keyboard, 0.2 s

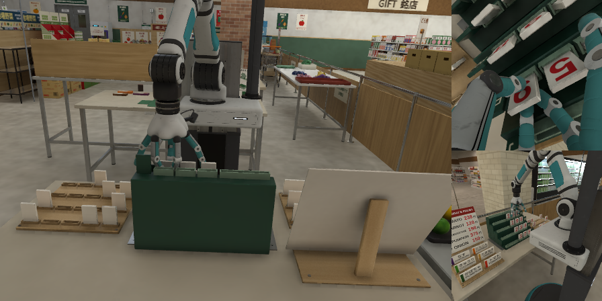R -136 343 809, 0 100 0, 0 0 -100, 14, tips 0 -15 146, 89 -29 145, 9 12 146, -9 12 146, -89 -29 145. Base. Camera 531, 1 34 94, 100 -4 0

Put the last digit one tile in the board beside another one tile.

> z3 index 15 -5 -9 little -13 -4 -8
